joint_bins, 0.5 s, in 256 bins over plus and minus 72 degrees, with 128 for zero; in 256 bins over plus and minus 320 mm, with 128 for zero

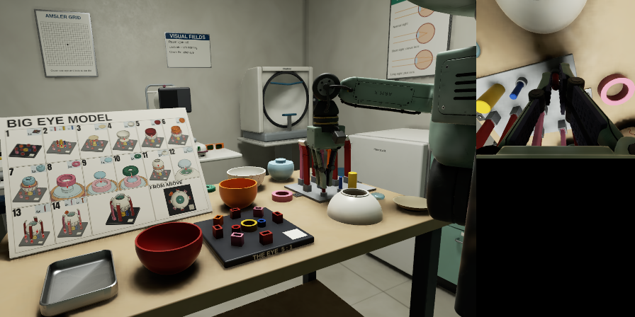R joints 62 102 -73 118 -72 99 -116, 633 -8 56, 1 0 -100, 9 100 0, 9. Torso joints 581. Base. Camera -59 412 282, 95 -25 -20, -26 -96 -4

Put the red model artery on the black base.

128 130 131 126 131 130 128 1 128 128 128 128
